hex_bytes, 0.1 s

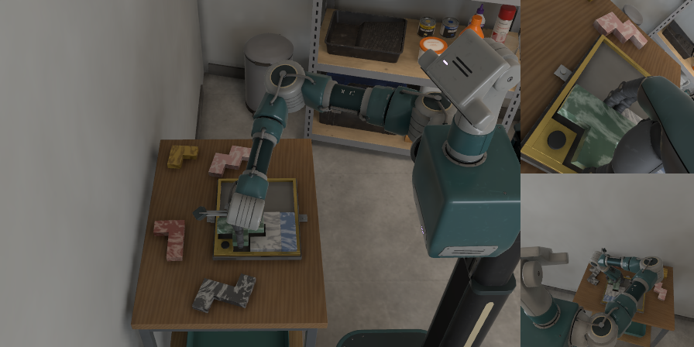R -58 1179 895, -1 100 -1, -3 1 100, 74, tips 15 3 125, 23 92 126, 6 92 125, -10 42 56, -22 42 51. Base. Camera 1241, -1 74 68, 100 1 0

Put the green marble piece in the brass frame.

7FE8018058027FE80A62B800800800800800800800800800800800800800800800800800800
